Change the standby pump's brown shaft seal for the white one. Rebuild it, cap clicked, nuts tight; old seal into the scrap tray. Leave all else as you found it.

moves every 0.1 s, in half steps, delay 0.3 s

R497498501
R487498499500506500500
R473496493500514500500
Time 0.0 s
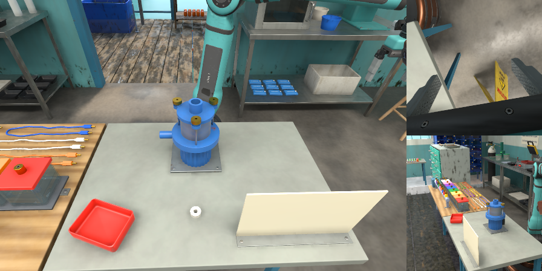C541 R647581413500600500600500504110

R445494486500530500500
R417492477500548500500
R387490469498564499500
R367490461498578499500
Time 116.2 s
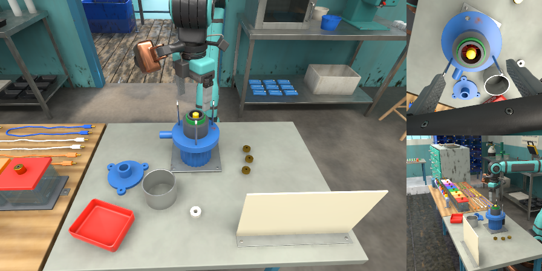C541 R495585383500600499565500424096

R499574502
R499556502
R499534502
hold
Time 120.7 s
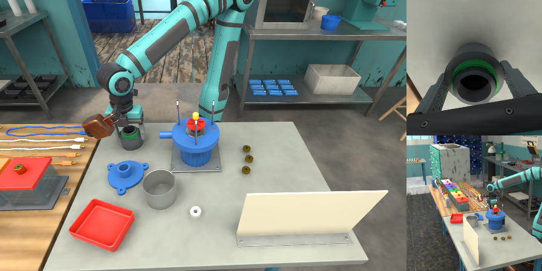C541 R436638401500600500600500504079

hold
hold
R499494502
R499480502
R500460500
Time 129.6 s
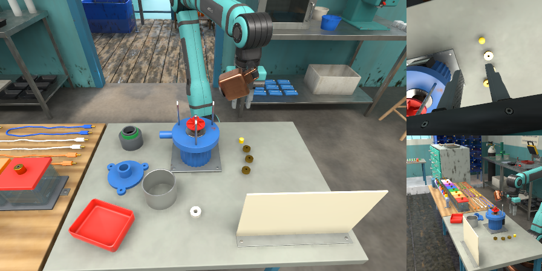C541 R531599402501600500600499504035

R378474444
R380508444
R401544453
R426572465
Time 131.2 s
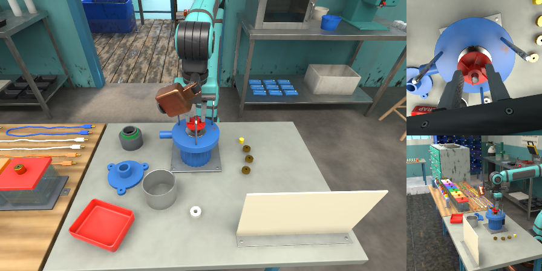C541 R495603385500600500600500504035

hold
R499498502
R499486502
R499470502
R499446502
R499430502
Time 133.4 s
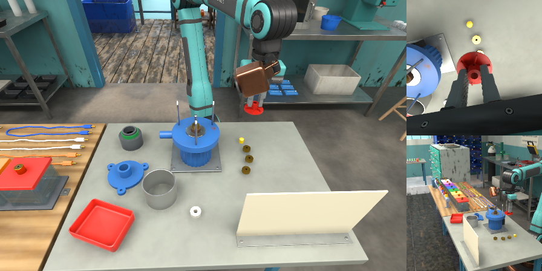C541 R542594391499600500600501504020

R544642509
R529636508
R517614505
R507588505
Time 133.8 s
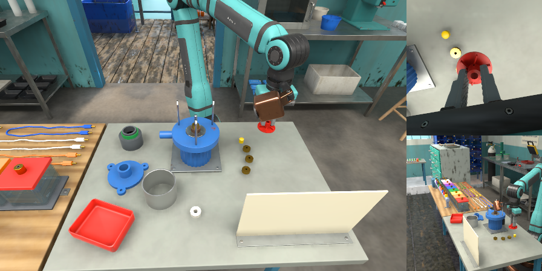C541 R555614393500600500600500504020

R503562503
R501546503
R501530503
hold
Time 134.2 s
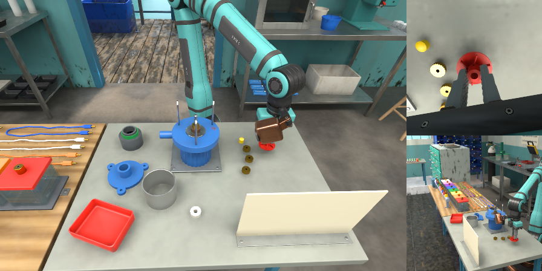C541 R559634394500600500600500504020

R499506502
hold
hold
hold
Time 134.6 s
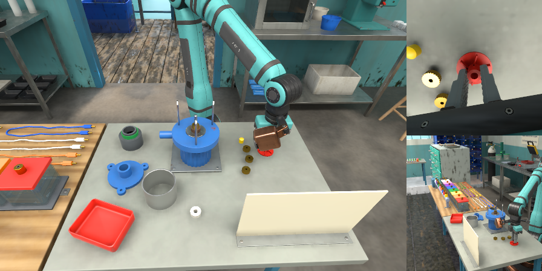C541 R559640394500600500600500504020

R499498502500500500515
R499498502500498500500
hold
hold
R499496502
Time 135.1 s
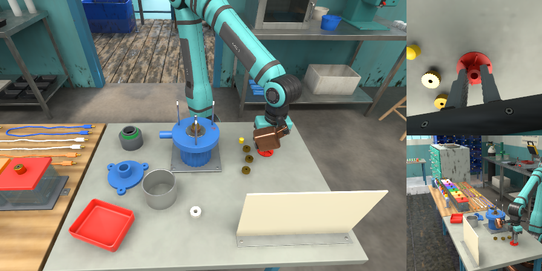C541 R559640394500600500600500504021

R499480502
R499458502
R494424500
R485394500
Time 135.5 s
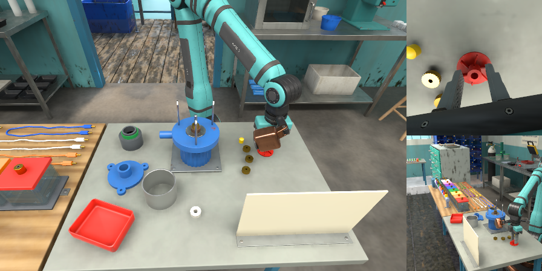C541 R559640394500600500600500505035

R469368496
R450356495
R428354492
R409360489
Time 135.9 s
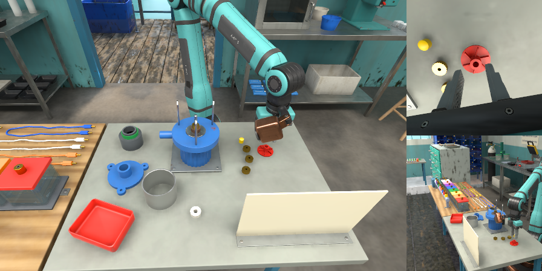C541 R558629394500600500600500505035

R393372486499488502500
R379384485499472502500
R368400485499448502500
R362414484499430502500
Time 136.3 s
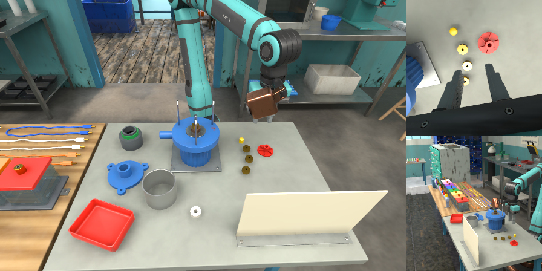C541 R547606392501600500600499505035

R358432483499420502500
R357446480499418502500
R359466481499420502500
R362486482499422502500
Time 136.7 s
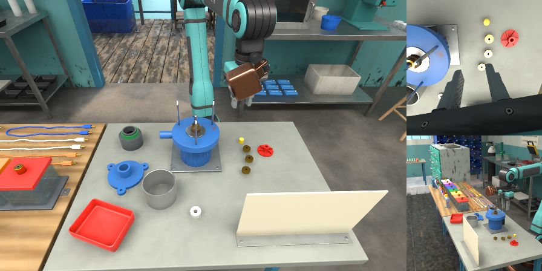C541 R527591389501600500595499532035

R382514486501430503500
R411540490501436503500
R442558494501448503500
R469562496499458502500
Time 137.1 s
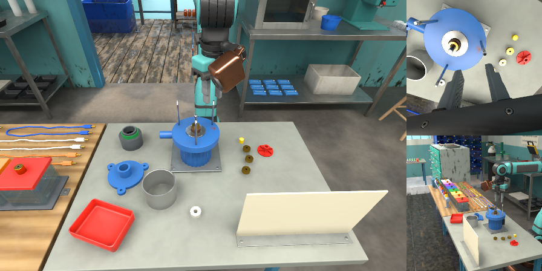C541 R505585386501600500573499569035

R487548499499470502500
R496528500
hold
hold
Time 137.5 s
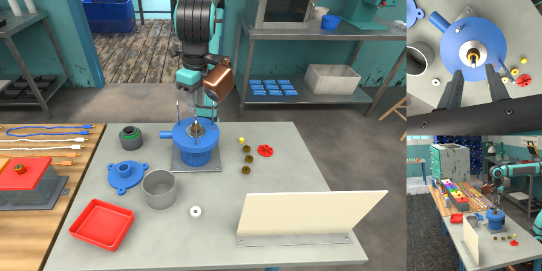C541 R496593385501600500551499586035

hold
R501502503
R501514503
R501532503
R499550502
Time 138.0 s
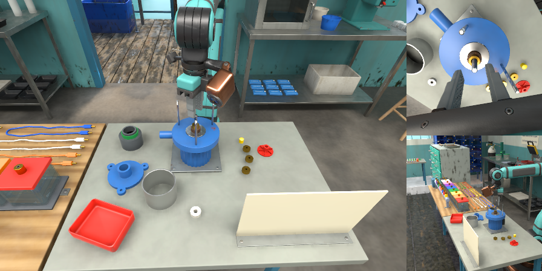C541 R495596385500600500546500589035

R499560502
R499560502
R499550502
R499532502
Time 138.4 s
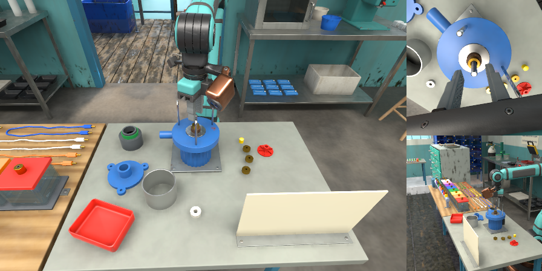C541 R496600385500600500546500589035

hold
hold
hold
hold
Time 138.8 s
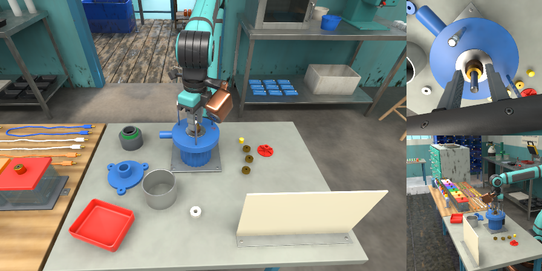C541 R495609385500600500546500589035

R502498501500500500476
hold
hold
hold
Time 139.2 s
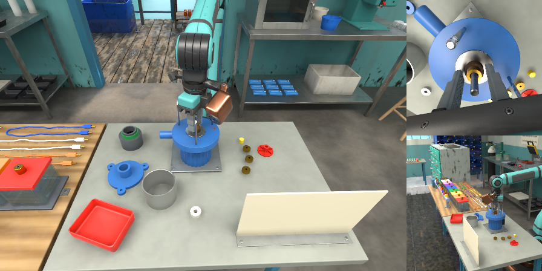C541 R495609385500600500546500589033

R499496502
R499482502
R499462502
R499440502
R499424502500502500500
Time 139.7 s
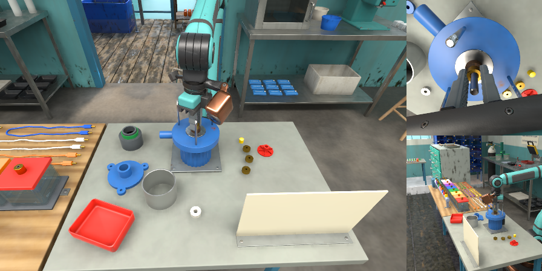C541 R496609385500600500546500589019

R502416501500514500500
R509414499500530500500
R528424496500548500500
R551440493500562500500
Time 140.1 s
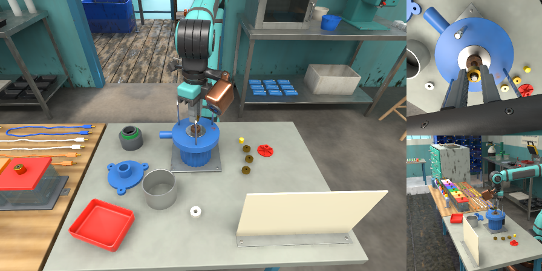C541 R495600385500600500546500589019

R581466488500576500500
R606490485500588500500
R622514483500598500500
R629532481498604499500
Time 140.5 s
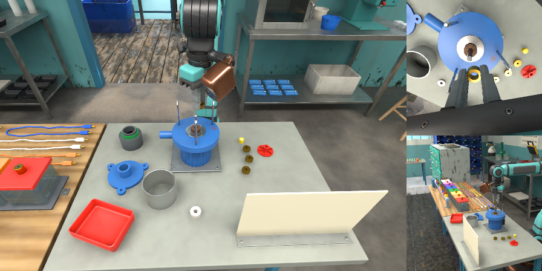C541 R500589384500600500568500574019

R631550480498592499500
R632564478499570497500
R629576480499544497500
R627586481
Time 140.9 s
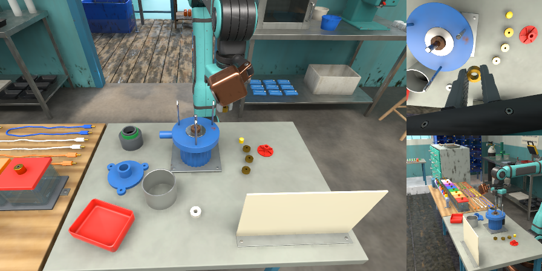C541 R519591381499600500596501530019

R620596482
R612606485
R599616486
R587626488501500498500
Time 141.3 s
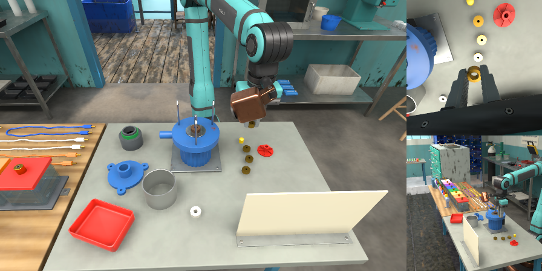C541 R539603377499600500600501505019

R568630491
R551630493
R531612498
R517588501
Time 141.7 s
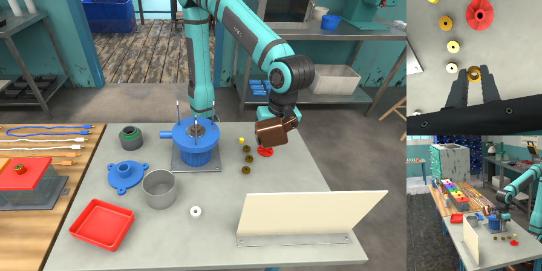C541 R553618375499600500600501504019

R506562500
R502546501
R499530502
hold
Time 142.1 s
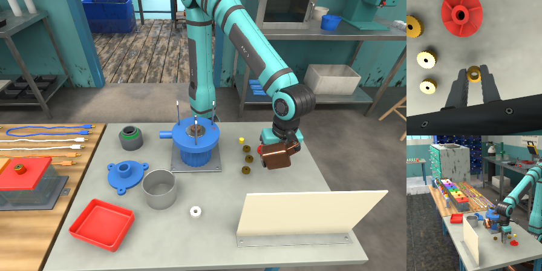C541 R560639374500600500600500504019

hold
R499500502
hold
hold
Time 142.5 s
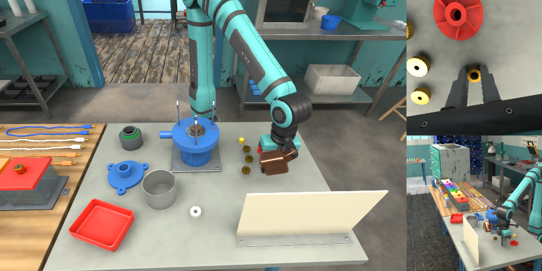C541 R560644374500600500600500504019

R499500502500500500517
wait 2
R499494502
R499480502
R497458501
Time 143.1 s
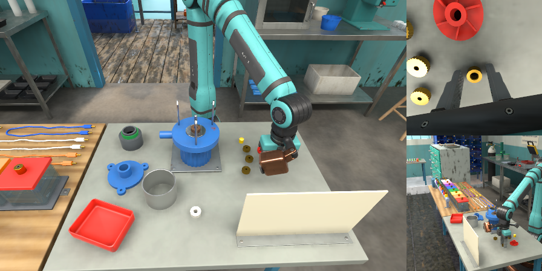C541 R560644374500600500600500504036

R490426503
R477398504500500500508
R455376510
R432364513
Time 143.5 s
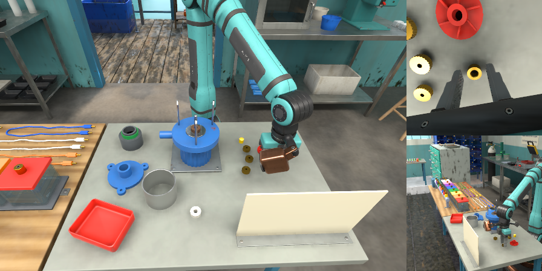C541 R560640374500600500600500504036

R411366517
R395372520
R383384521
R374392522499504502500
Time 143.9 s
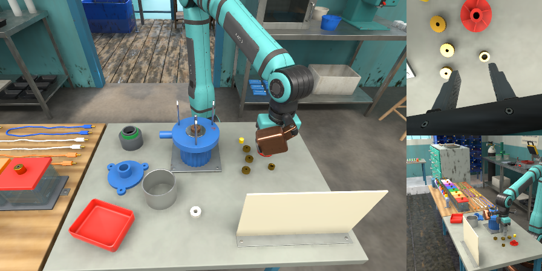C541 R553622375500600500600500504044

R366402525499522502500
R359410527499548502500
R354422529499580502500
R352434528501604503500
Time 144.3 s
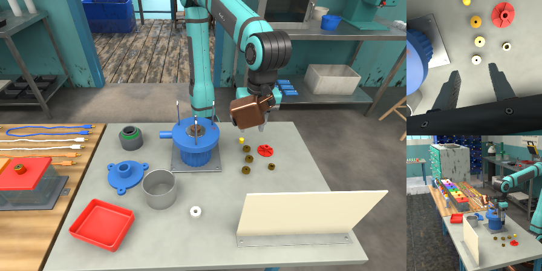C541 R537606377501600500600499504044

R359454527501610503500
R374478522501606503500
R402510518501592503500
R430538512501578503500
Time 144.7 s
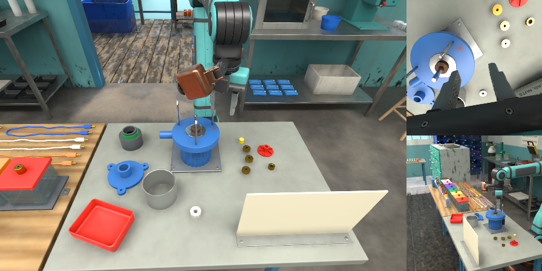C541 R512591382501600500593499463044

R460566507501556503500
R479584504501538503500
R492588503
R497586501
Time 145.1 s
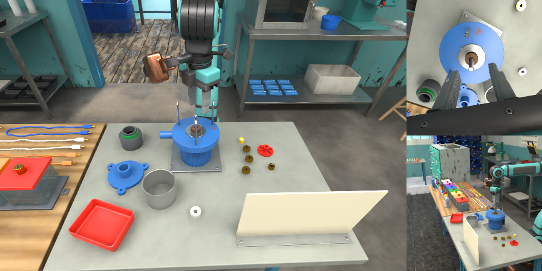C541 R497593385501600500564499423044

R499572502
R500556500
R499534502
hold
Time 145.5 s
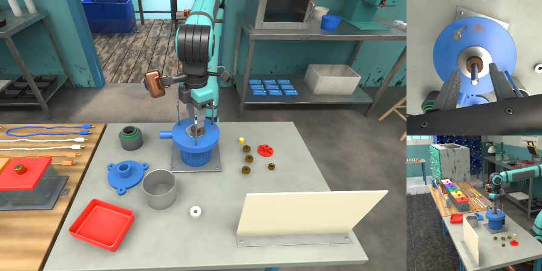C541 R496606385500600500554500416044

hold
hold
hold
R502498501500500500473
